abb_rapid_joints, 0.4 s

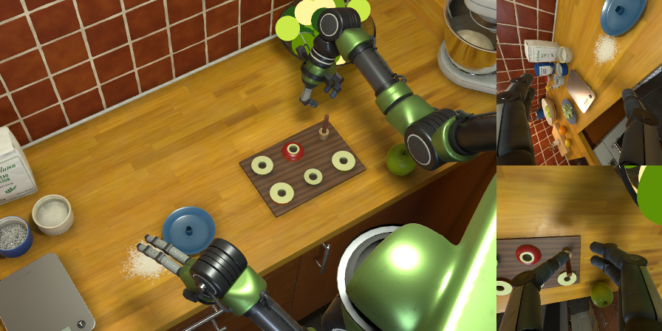R joints 12 26 74 30 -103 92, 603 -304 114, -7 -18 -98, -11 -98 19, 32, tips 0 -25 145, 12 24 147, -12 24 147. L joints 10 -13 133 0 -108 0, 474 291 215, 77 14 -62, -61 -11 -78, 126, tips 0 75 145, 12 -74 147, -12 -74 147. Torso joints 816. Camera 9 536 1443, 37 -36 -85, -69 -73 1
T_ROB_R: MoveAbsJ [11.8,25.7,74.0,29.5,-103.4,91.7], vmax, fine, tool0;
T_ROB_R: g_MoveTo 31.8;
T_ROB_R: Set_thumb [0.0,-24.8,145.1];
T_ROB_R: Set_index [11.5,24.1,146.6];
T_ROB_R: Set_middle [-11.5,24.1,146.6];
T_ROB_L: MoveAbsJ [10.2,-13.3,132.8,0.0,-108.0,0.1], vmax, fine, tool0;
T_ROB_L: g_MoveTo 126.1;
T_ROB_L: Set_thumb [0.0,75.2,145.4];
T_ROB_L: Set_index [11.5,-74.0,146.5];
T_ROB_L: Set_middle [-11.5,-74.1,146.5];
Set_torso [816.1];

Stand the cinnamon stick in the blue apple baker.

T_ROB_R: MoveAbsJ [14.2,17.8,86.0,34.3,-94.7,107.1], vmax, fine, tool0;
T_ROB_R: g_MoveTo 32.1;
T_ROB_R: Set_thumb [0.0,-25.1,145.2];
T_ROB_R: Set_index [11.5,23.9,146.2];
T_ROB_R: Set_middle [-11.5,23.9,146.2];
T_ROB_L: MoveAbsJ [10.2,-13.3,132.7,0.0,-108.0,0.1], vmax, fine, tool0;
T_ROB_L: Set_index [11.5,-74.1,146.5];
